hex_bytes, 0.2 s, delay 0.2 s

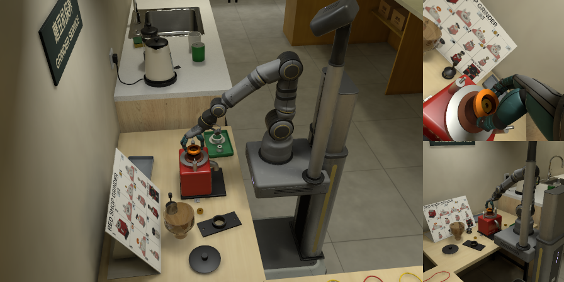R -89 1039 1264, 0 100 0, -100 0 -9, 51, tips 13 7 104, 20 70 105, 5 70 105. Base. Camera 1252, -1 62 78, 100 1 0

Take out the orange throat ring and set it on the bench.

70C97770D7FB7FE6378D0800800800800800800800800800800800800
